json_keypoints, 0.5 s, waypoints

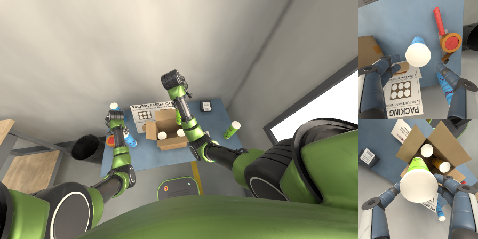R 572 -99 521, -1 1 -100, -70 72 1, 59, tips 0 -38 145, 12 38 146, -12 38 147. L 562 357 294, 0 0 -100, 36 93 0, 73, tips 0 46 145, 12 -45 147, -12 -45 147. Base. Camera 102 -11 1113, 51 -9 -86, -17 -99 0
{"right": {"points": [572.9, -100.1, 641.2, 599.4, -127.1, 520.7, 544.3, -70.7, 521.8], "thumb": [0.0, -38.2, 144.9], "index": [11.5, 37.8, 146.5], "middle": [-11.5, 37.8, 146.6]}, "left": {"points": [561.3, 357.4, 414.4, 578.4, 400.5, 294.3, 545.0, 313.6, 294.5], "thumb": [0.0, 45.7, 145.1], "index": [11.5, -44.5, 146.9], "middle": [-11.5, -44.5, 146.8]}, "base": [0.0, 0.0, 0.000]}

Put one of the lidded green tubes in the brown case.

{"right": {"points": [573.3, -96.6, 565.3, 593.4, -118.6, 444.8, 549.2, -72.8, 445.8], "thumb": [0.0, -25.1, 142.9], "index": [11.5, 24.8, 144.5], "middle": [-11.5, 24.3, 144.6]}, "left": {"points": [563.1, 358.1, 365.5, 582.8, 408.2, 245.5, 544.1, 307.3, 245.6], "thumb": [0.0, 53.5, 145.6], "index": [11.5, -52.5, 146.9], "middle": [-11.5, -52.3, 146.9]}, "base": [0.1, 0.1, 0.000]}
